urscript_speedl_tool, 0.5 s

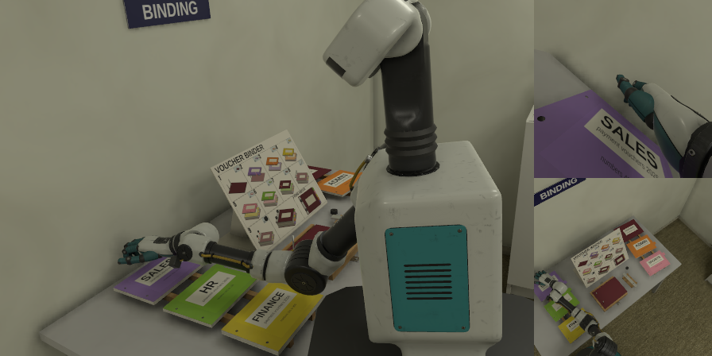R -412 665 1096, -54 83 15, -80 -56 22, 0, tips 64 96 80, 23 80 105, 5 84 111, -13 79 106, -32 69 91. Base. Camera 696, -3 36 93, 100 9 0

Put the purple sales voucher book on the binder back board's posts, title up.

speedl(in_tool([-0.006, -0.033, 0.053, -0.03, -0.01, 0.00]), a=5)
rq_move(255)
set_thumb([0.000, 0.000, 0.000])
set_index([0.000, 0.000, 0.000])
set_middle([0.000, 0.000, 0.000])
set_ring([0.000, 0.000, 0.000])
set_little([0.000, 0.000, 0.000])
set_base([0.000, 0.000, 0.000])
